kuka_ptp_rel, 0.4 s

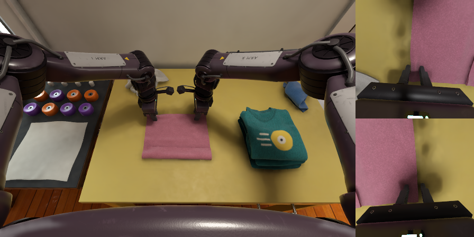R joints 92 13 -124 68 -54 16 59, 563 -84 795, 0 9 -100, 100 0 0, 31. L joints 92 16 -124 71 -55 15 58, 557 101 796, -1 -9 -100, -100 0 1, 24. Torso joints 718. Base. Head 0 56. Camera 126 0 1417, 56 0 -83, 0 -100 0

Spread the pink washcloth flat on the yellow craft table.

R: PTP_REL {A1 0.04, A2 0.21, A3 0.04, A4 0.42, A5 0.03, A6 -0.30, A7 0.09}
R: GRIP(24.2)
L: PTP_REL {A1 0.00, A2 0.05, A3 0.03, A4 0.15, A5 0.00, A6 -0.14, A7 0.06}
L: GRIP(23.8)
